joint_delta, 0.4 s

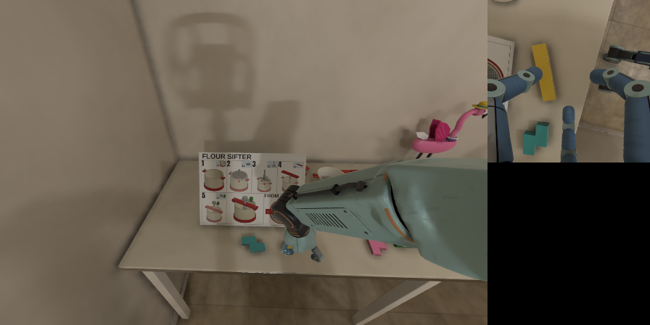R joints -18 1 130 -34 43 -118, 335 23 89, 12 -31 -94, -93 29 -22, 65, tips 0 -45 147, 33 19 147, -33 19 147. Torso joints 215. Base. Camera 63 210 628, 80 0 -60, 0 -100 0

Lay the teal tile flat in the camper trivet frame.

R476466547682278398474t500510499i492495499m508495499 B500500500
